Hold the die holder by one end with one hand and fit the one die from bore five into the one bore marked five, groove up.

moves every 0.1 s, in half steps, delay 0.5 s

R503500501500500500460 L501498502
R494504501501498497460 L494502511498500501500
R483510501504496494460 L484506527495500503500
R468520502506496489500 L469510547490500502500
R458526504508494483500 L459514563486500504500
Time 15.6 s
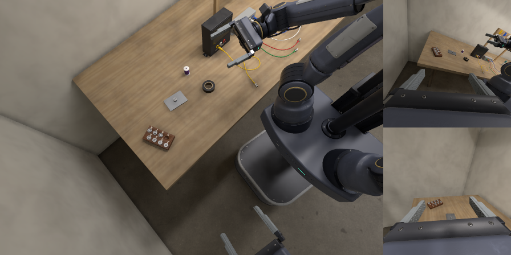C568 R514634374410515460457478588110e615578358 L520651241452535580576471558110e609590222

R448532502508492479500 L451518576483502506500
R442536503510490478460 L447520580483502506500
R440538504511490477460 L447520580483500506500
R440538504511490477461 L448518582483500506500
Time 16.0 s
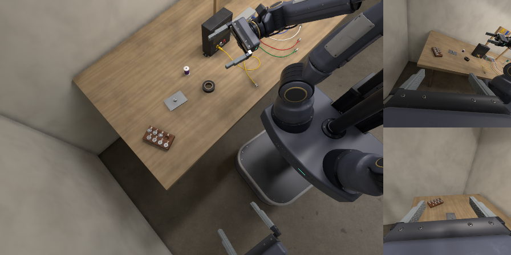C568 R511635374411519458455478586110e612577359 L518652244452537579577474559110e608590223

R442540503511490475500 L448518582483500506500
R444542502512490474500 L446518583481500507500
R445546501513490476500 L448518582483498506500
R448548502511492477500 L448518577485496505500
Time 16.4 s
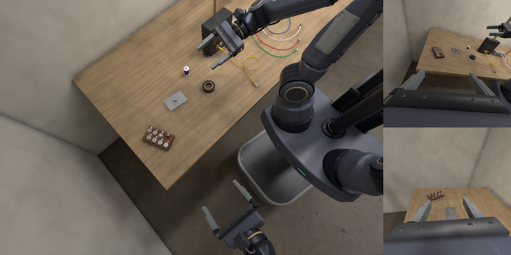C568 R499643374418535454446480582071e600574366 L506656260451544575578483560110e602590228

R452552500511492475500 L446518578487488501500
R453554500511490475500 L444518579492478497500
R458558500510490480500 L445520576496470495500
R462564498509492482500 L444524574496468495500
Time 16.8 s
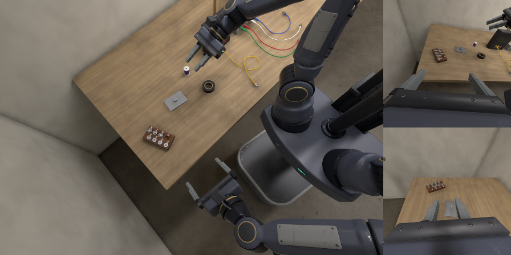C568 R486652374430554452436484575039e583573371 L494661278450552569579495561110e593591236

R467564496508494485500 L446536569496470495500
R471562496507494486500 L452552558496470495500
R480560496506496489500 L459566541496474495500
R487556495506496489500 L468570530496480497500
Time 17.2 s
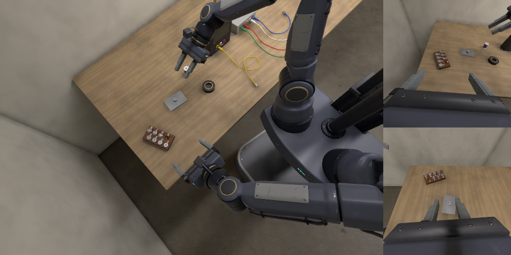C568 R476662375443567452429490570039e566576376 L483664293444557561573499568110e584593249

R493548494505496491500 L477568517496484497500
R496542495505496491500 L483560510499486498500
R498538496504498494500 L489552505499490498500
R500530496502498495500 L492540502499492498500
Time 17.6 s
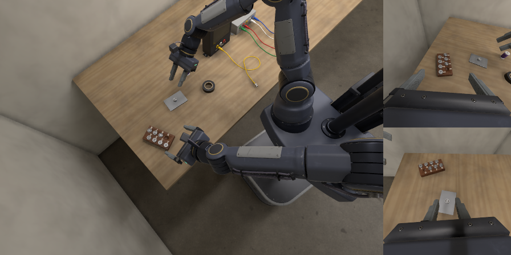C568 R467678374456577454424496565039e550581378 L470675309434562544555499584110e576597267

R502518499503498496500 L496524502498494501500
R503506501 L500510500
R504500498 L504502498500500500500
hold
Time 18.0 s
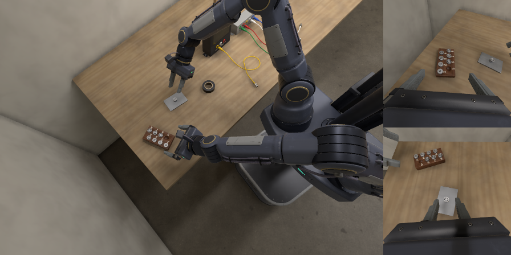C568 R465689373463582455422499563039e541586378 L465689313431564535545500589110e569606278

R502498499
hold
hold
hold
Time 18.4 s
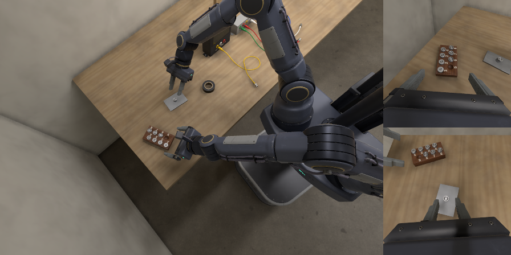C568 R465693373465583456422500562039e537588378 L464694313430564532542500591110e567610279

hold
hold
R504496500 L504496500
hold
R504496500
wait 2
R497514488 L493516503
R493530479500500500491 L484534508500500500480
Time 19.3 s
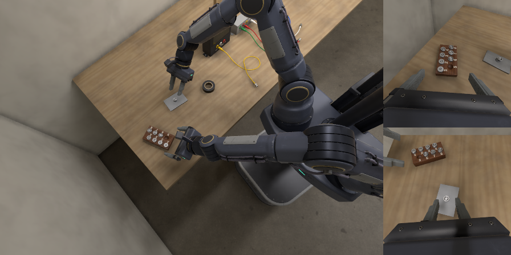C568 R465693373465583456422500562039e537588378 L464694313431565532542500591110e567610280

R490536478 L480542509
R492532484 L480536509
R495524489 L485526507
R498518492 L491518504
R500508496 L496508502
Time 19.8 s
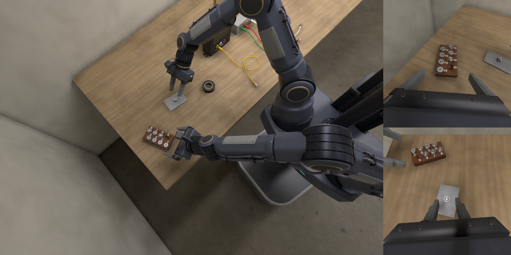C568 R465694372465583456422500562039e537589378 L463695314431564532542500591110e566611280

hold
hold
R502498499500500500479 L504498498501500502469
R502498499
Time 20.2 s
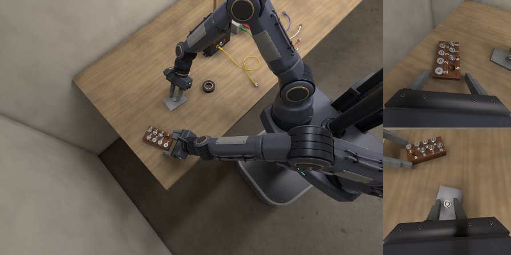C568 R463701368465583456422500562030e532592378 L458703316431565532543500591090e562620283

L504498498500500500500
L503496501
hold
hold
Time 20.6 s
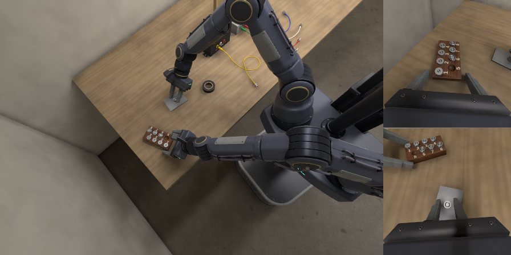C568 R463702368465583456422500562030e531593378 L458704316431565532542500591090e562621283

hold
hold
R504478498500496500500
R503458492500490500500
